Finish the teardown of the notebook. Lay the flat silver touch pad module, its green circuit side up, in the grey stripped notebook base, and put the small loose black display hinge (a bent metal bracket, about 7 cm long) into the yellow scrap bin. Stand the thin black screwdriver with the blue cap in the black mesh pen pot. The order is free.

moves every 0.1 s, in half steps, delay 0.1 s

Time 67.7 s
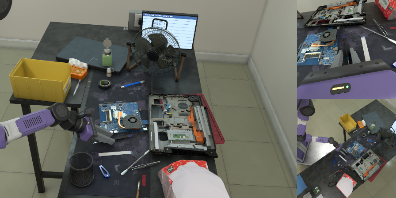C538 R485749504572564525532500405019e389672423

hold
hold
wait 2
R500474500
R500448500e510484476
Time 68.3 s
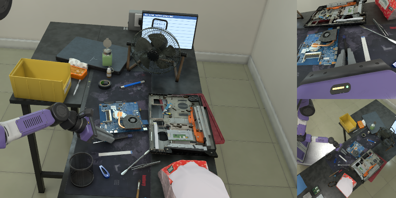C538 R485748504572564525532500405011e389672423

R498428499
R500414500
R501410498
R500412500
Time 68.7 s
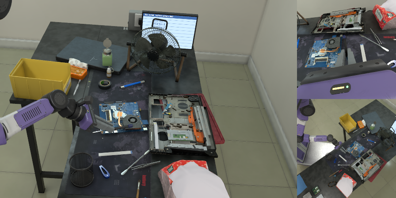C538 R485732504572564525532500405011e390669418

R501424503e514490482
R502440501
R500466500
R500488500
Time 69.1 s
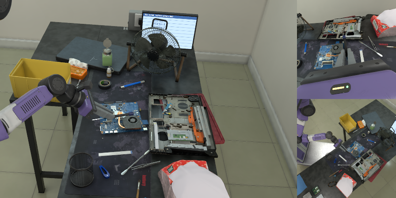C538 R485717504572564525532500405011e392666413

hold
hold
R494494490494492495500
R490490477489486490500
R487486469487482486500
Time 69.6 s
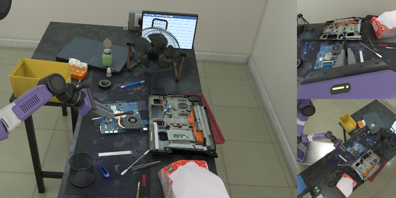C538 R484716503573564525535498406011e392665412

R485484463483478485500
R483484460481474484500
R483482460481474484500
R483482460482474482500
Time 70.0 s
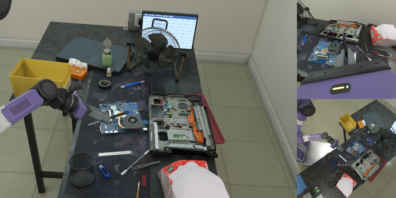C538 R481713495575559530549482414011e391654401

R482484457482474482500
R482486457482474482500
R482486457480474483500
R484486458480476483500
